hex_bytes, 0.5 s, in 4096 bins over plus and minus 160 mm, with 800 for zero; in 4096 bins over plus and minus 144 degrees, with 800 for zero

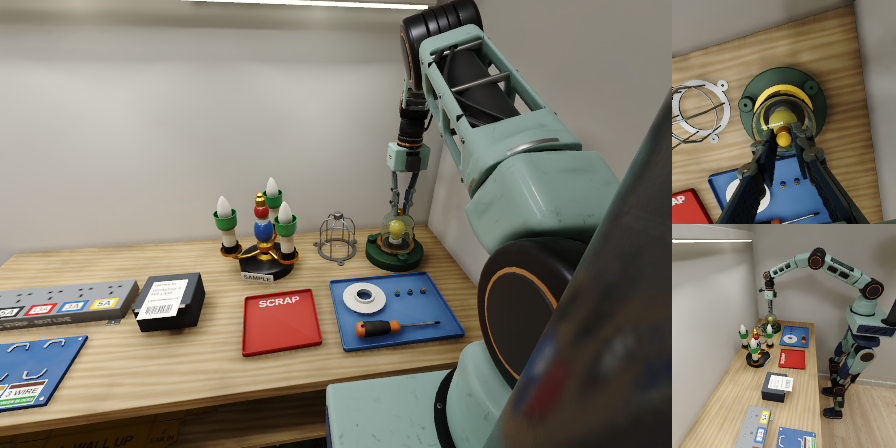R 193 416 797, 0 100 0, 99 0 16, 21. Base. Camera 580, 1 51 86, 100 -2 0

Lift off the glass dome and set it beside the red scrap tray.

7EF7E74C4800800800FFF800800800
